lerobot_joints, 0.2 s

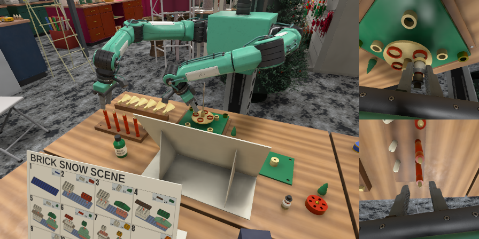R joints 98 35 -103 64 -95 88 -79, 763 -358 159, 8 -24 -97, 95 31 0, 36. L joints 97 0 -110 77 117 -98 -149, 512 -37 97, -37 33 -87, -66 -75 0, 21. Torso joints 527. Base. Camera 1243 337 606, -69 -44 -57, -52 85 -3
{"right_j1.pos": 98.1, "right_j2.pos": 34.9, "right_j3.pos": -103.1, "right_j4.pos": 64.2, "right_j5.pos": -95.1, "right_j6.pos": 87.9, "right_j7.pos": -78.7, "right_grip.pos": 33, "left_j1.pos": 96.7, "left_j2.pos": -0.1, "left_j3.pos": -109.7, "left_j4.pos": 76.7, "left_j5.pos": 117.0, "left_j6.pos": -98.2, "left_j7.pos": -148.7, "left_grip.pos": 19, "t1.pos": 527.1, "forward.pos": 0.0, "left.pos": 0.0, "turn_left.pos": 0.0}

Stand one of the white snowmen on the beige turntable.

{"right_j1.pos": 98.1, "right_j2.pos": 34.9, "right_j3.pos": -103.1, "right_j4.pos": 64.2, "right_j5.pos": -95.1, "right_j6.pos": 87.9, "right_j7.pos": -78.7, "right_grip.pos": 33, "left_j1.pos": 96.3, "left_j2.pos": -0.2, "left_j3.pos": -110.0, "left_j4.pos": 76.9, "left_j5.pos": 116.3, "left_j6.pos": -97.7, "left_j7.pos": -148.5, "left_grip.pos": 0, "t1.pos": 527.1, "forward.pos": 0.0, "left.pos": 0.1, "turn_left.pos": 0.0}
